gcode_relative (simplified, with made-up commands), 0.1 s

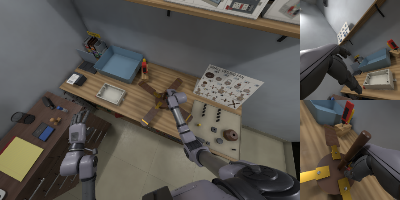R 536 -278 109, 2 13 -99, 99 -16 0, 20, tips 16 30 125, 22 64 125, 5 64 125, -11 40 65, -27 38 59. L 448 280 328, 70 -12 -71, -70 12 -71, 96, tips 15 12 123, 26 -105 124, 5 -106 125, -16 -106 122, -40 -102 103. Base. Head -18 66. Camera 217 -18 915, 39 -13 -91, -31 -95 0

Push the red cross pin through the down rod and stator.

T1 G91 G1 X-3.4 Y-7.3 Z0.0
